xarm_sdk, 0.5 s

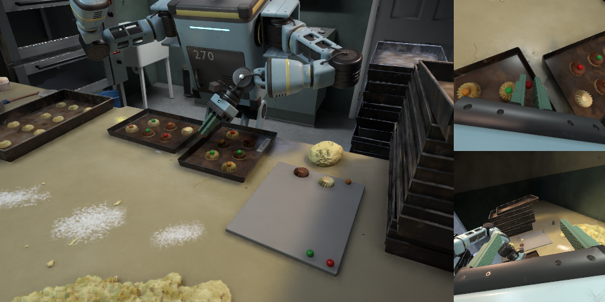R 470 -76 513, 27 96 -7, 96 -27 6, 110. L 467 149 82, 55 -43 -72, -62 -79 -1, 15. Base. Camera 1246 623 546, -77 -38 -51, -44 90 -1
right.set_servo_cartesian([470.1, -76.2, 512.8, 139.8, -84.6, 114.4])
right.set_gripper_position(850)
left.set_servo_cartesian([466.8, 149.4, 81.8, -179.1, -44.3, -38.8])
left.set_gripper_position(112)
base.move(0.0, 0.0, 0.0)

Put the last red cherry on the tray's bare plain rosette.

right.set_servo_cartesian([470.1, -76.3, 512.8, 139.7, -84.6, 114.4])
left.set_servo_cartesian([394.9, 52.4, 71.0, -178.9, -44.3, -54.8])
left.set_gripper_position(103)
